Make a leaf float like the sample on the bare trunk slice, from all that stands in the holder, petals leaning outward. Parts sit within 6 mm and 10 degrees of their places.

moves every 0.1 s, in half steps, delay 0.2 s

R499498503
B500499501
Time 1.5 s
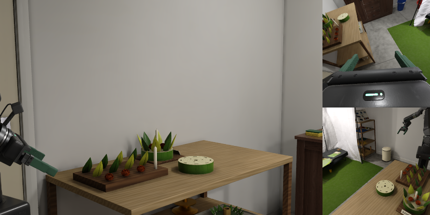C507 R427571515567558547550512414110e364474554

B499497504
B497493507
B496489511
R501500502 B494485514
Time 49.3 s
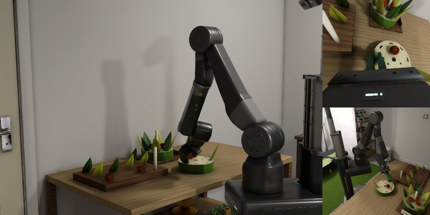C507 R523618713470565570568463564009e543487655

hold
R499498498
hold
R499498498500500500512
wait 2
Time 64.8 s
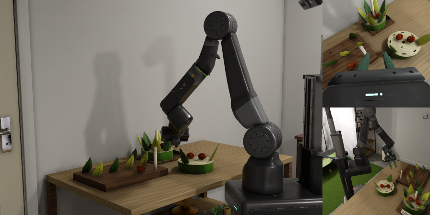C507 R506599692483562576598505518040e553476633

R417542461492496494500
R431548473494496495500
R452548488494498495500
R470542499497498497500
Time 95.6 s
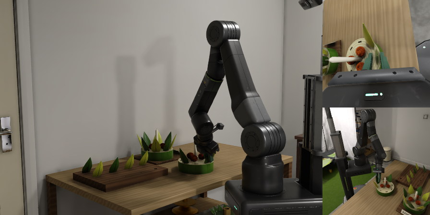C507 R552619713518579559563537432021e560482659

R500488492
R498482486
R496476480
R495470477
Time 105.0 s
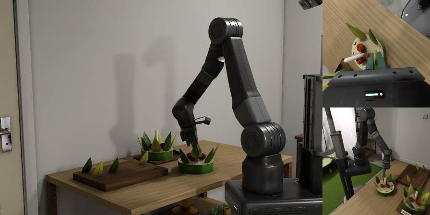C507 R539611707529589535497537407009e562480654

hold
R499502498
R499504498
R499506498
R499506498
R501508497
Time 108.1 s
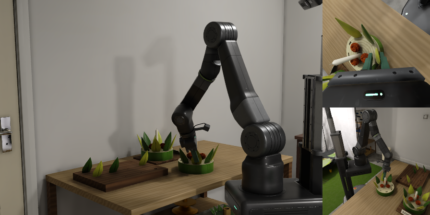C507 R538617706529589534497537407021e558482658

R474442479503496503500
R463448482504490501500
R450458488506486500500
R437470494507480496500
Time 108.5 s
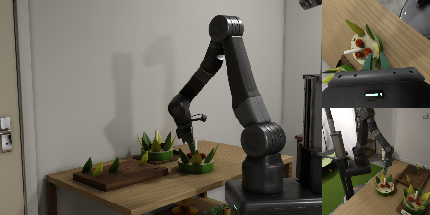C507 R533606702528589536498538407021e562477649

R428478497508474491497
R416484499510470486500
R406490500510470484500
R396496501510470484500
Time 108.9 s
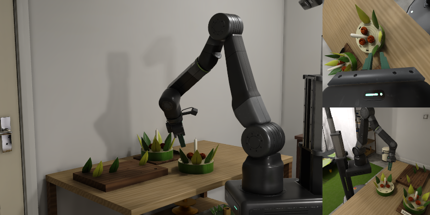C507 R520598701525586544512542410021e559477644

R390502503512472486500
R390510505514474483500
R394520508513476481500
R406532515514480479500
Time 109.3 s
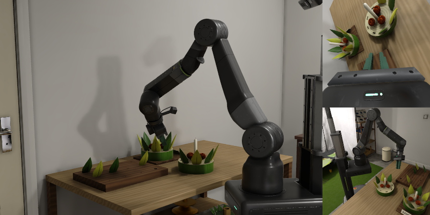C507 R498597702524580556536546419018e545483645

R422544518514482477500
R450548522512488477500
R478544524509492481500
R498532520505496488500
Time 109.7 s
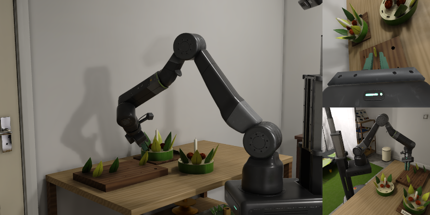C507 R478604705527570566556545430018e525496647

R506518513
hold
hold
hold
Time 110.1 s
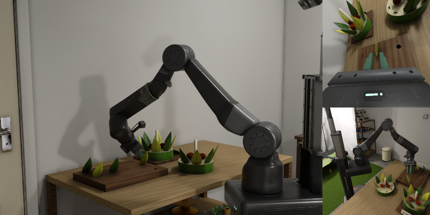C507 R475612710531564570563541434018e517504650

R506510513
R513522527
R521534540
R521538541
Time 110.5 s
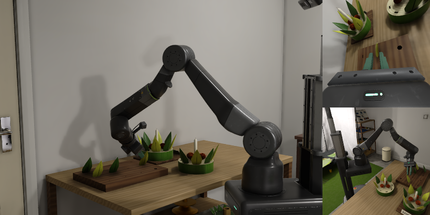C507 R476614712531564570563542434018e517504651

R517530534
R510516520
R506504506
hold
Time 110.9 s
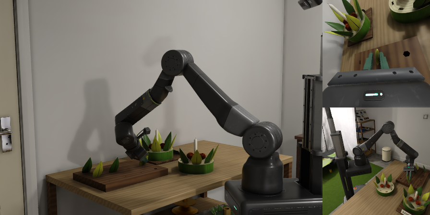C507 R479621720531564570563542434018e516509657

hold
R501498497500500500491
hold
hold
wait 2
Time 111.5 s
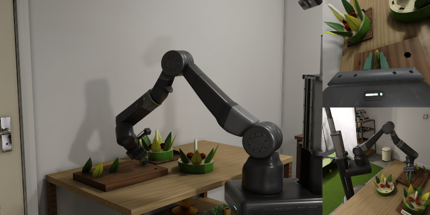C507 R480621720531564570563542434018e516509658

R502498499500500500497
hold
hold
R502498499500500500504
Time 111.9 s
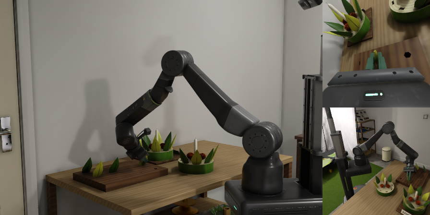C507 R480621720531564570563541434010e516509658

hold
hold
hold
hold
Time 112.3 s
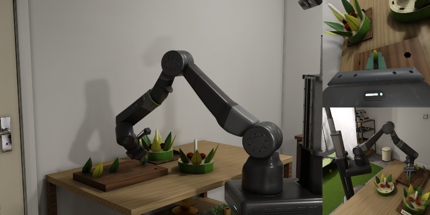C507 R480621720531565570563541434009e516509658

hold
R501498497500500500495
hold
hold
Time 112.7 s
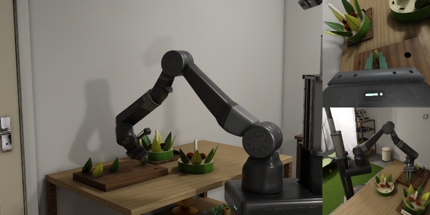C507 R480621720531565570563541434014e516509658

hold
hold
hold
hold
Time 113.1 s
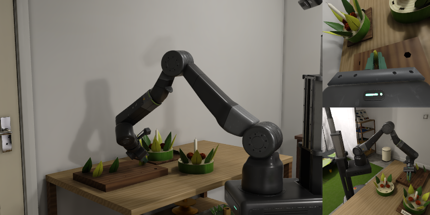C507 R480621720531565570563541434010e516509658

R503498497502500499497
hold
hold
hold
hold
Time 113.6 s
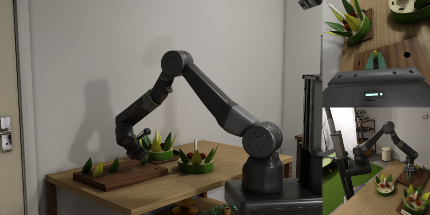C507 R480621720532564570563541434009e516509658

R502498499
hold
R502496499
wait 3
R504494499
R504486499
R502470499
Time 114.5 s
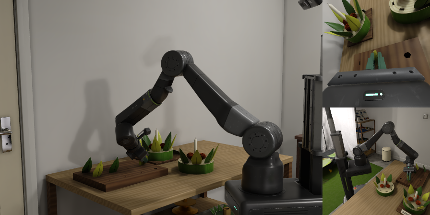C507 R480621720532564570563541434009e516509658

R501454497501498502500
R500444500501492502500
R500442500501486502500
R503446501503476501500
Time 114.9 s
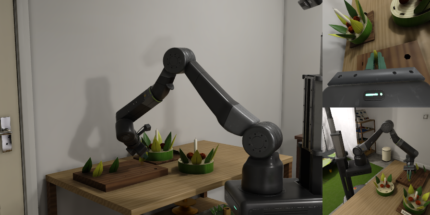C507 R480616720531564570563542435009e519506656

R504450505503468503500
R506456506503464503500
R509458508504462501500
R514460510504462501500
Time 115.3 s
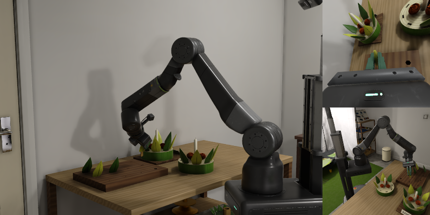C507 R480604721518564575572543446009e528496652

R518460511504462501500
R523462514504460501500
R528462514504460501500
R535464518506462498500
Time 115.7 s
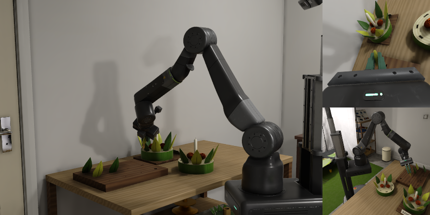C507 R482596723495561579584545470009e539487649

R540466521506462498500
R545470522506462498500
R550472524507462496500
R554476525507462496500
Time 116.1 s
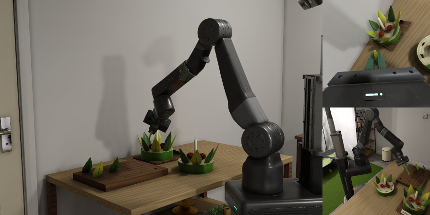C507 R489589728472559576589545498009e553480647

R559480528507462496500
R563484526506462494500
R565490526506462492500
R565498526506464492500
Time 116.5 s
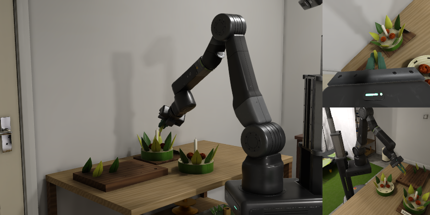C507 R501584733453556568587542525009e565476647

R563502526504464492500
R560506525504462492500
R557512520501462491500
R552516517500462492500
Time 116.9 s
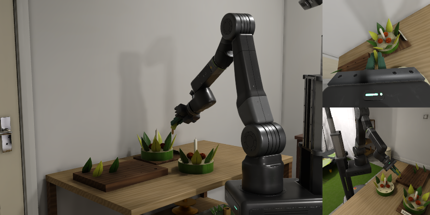C507 R514583739439557555579535550009e573476651

R547522515500462492500
R542524514498462494500
R538526509498462494500
R533528506496462495500
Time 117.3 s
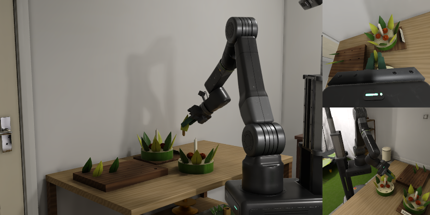C507 R526587743429561536563531571009e578479661

R526530504496460495500
R521534502494460495500
R518534498495462497500
R516534497495462497500
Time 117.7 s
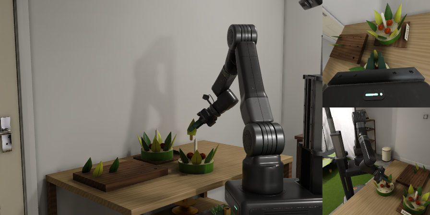C507 R534593745424564513541531586009e580485673

R511536494493464498500
R506538494493468498500
R505536494495474497500
R503532495497484499500
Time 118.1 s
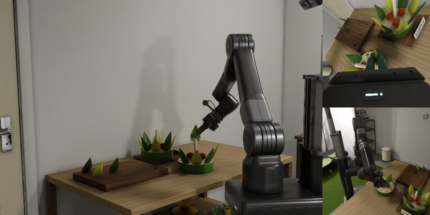C507 R537600745425565489516534593009e580494685

R501528496497492499500
R501520497
R499512498
R499506498
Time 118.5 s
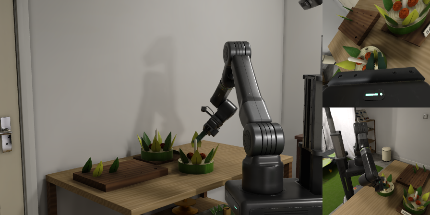C507 R538608744428566477504537593009e579501692

hold
hold
hold
hold
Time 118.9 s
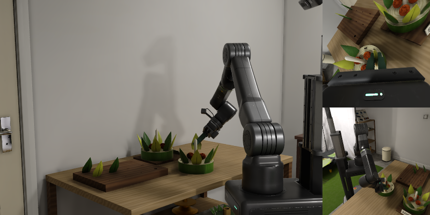C507 R538610744428566477504537593009e579502693

R499500498
R497500497
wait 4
R497500497
R494502495
R492504494
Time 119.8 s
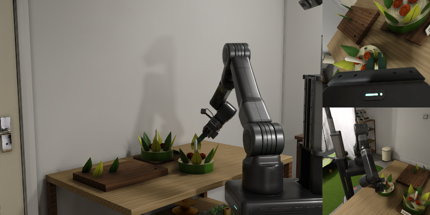C507 R538610744428566477504537593009e579502693

R494506495
R497506497
R499506498
R501506497
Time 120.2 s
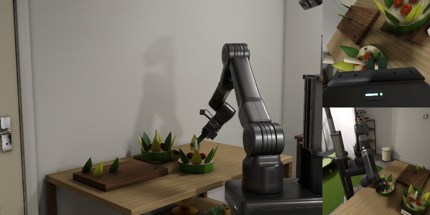C507 R536611744428566477504537593009e578502694

R502506499
R500508500
R499508498
R499510498
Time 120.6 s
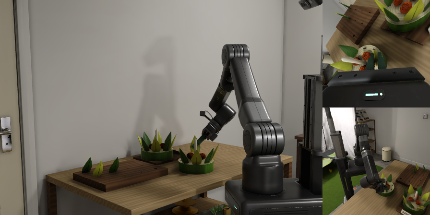C507 R537613744428566477504537593009e578503694

R499510498
R499510498
R499510498
R499510498
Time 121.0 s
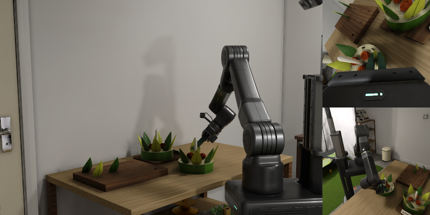C507 R537615744428566477504537593009e578505696

R499510498
R499508498
R499506498
hold
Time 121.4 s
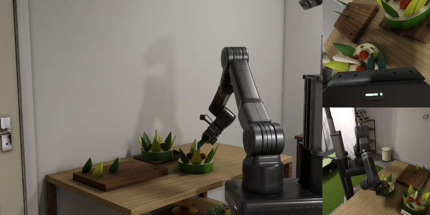C507 R536617744428566477504537593009e577506697

hold
R499498498
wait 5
R499500498502500499513
hold
hold
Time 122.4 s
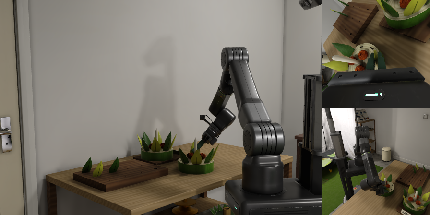C507 R536618744428566477504537593008e577506697

hold
hold
hold
R501496497
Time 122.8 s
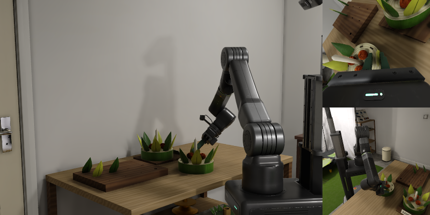C507 R536618744429566477504536593021e577506697

R506492500
R513486502
R518482505
R521480506
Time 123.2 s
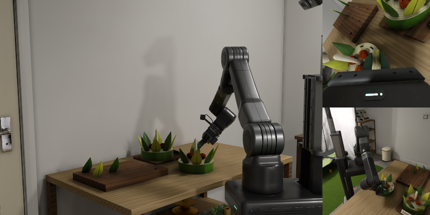C507 R537617744429566477504536593021e578506697

R521480506
R520480504
R518480503
R514476504
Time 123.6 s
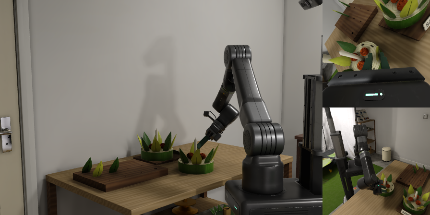C507 R542613746429566477504536593021e580504696

R509472503503500501500
R504468501505500503500
R499466496506500500500
R492464496506498500500
